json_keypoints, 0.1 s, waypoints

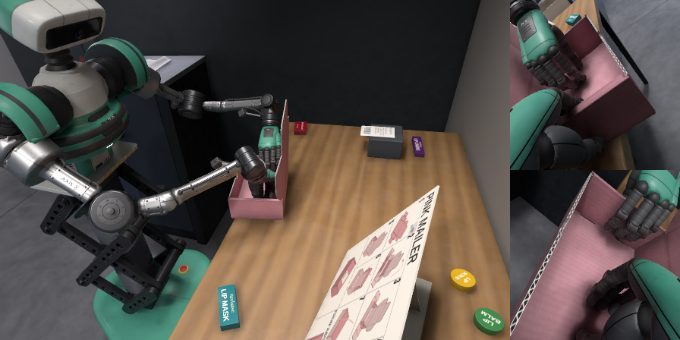R 523 48 19, 0 -6 -100, 5 100 -6, 31, tips 15 23 124, 21 68 125, 4 71 125, -12 71 122, -27 72 109. L 501 225 23, 1 -13 -99, -12 98 -13, 5, tips 15 -52 122, 21 -71 124, 4 -73 123, -12 -75 121, -27 -78 109. Base. Camera 752 -673 649, -26 78 -57, 96 25 -9
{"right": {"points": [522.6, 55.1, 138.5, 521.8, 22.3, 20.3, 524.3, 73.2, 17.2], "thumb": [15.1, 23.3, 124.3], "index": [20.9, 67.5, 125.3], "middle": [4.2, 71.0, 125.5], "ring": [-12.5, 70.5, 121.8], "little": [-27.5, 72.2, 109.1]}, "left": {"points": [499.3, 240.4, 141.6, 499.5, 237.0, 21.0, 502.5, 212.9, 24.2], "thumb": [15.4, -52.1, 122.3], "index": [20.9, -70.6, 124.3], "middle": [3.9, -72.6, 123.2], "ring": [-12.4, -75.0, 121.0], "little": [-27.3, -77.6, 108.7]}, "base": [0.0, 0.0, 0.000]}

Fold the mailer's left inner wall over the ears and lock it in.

{"right": {"points": [522.9, 54.8, 117.4, 520.8, 12.3, 0.9, 523.8, 75.5, -5.0], "thumb": [15.5, 24.0, 124.3], "index": [21.9, 93.1, 126.7], "middle": [4.3, 71.4, 126.5], "ring": [-12.4, 69.9, 122.0], "little": [-27.6, 72.2, 109.1]}, "left": {"points": [501.1, 240.8, 139.1, 501.3, 233.7, 18.8, 503.8, 214.0, 21.7], "thumb": [19.7, -79.8, 105.5], "index": [20.4, -60.8, 121.8], "middle": [3.9, -71.6, 122.9], "ring": [-12.5, -71.9, 120.5], "little": [-27.4, -76.9, 108.9]}, "base": [0.0, 0.1, 0.001]}
